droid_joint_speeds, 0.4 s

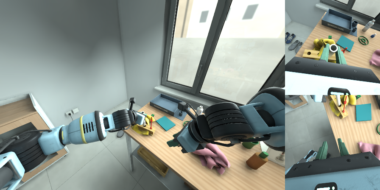R joints 142 49 -114 135 -101 54 48, 423 -123 216, 36 33 -87, 69 -73 1, 34. L joints 94 25 -81 96 -150 48 53, 639 -3 151, 71 -45 -54, -53 -85 0, 21. Torso joints 432. Base. Camera 190 0 566, 86 0 -52, 0 -100 0

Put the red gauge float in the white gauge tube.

[-0.01, 0.00, 0.00, 0.00, 0.00, 0.00, 0.00, 0.69, 0.13, 0.32, 0.08, 0.70, 0.13, 0.49, 0.18, 1.00, 0.001, 0.000, 0.000, 0.000]
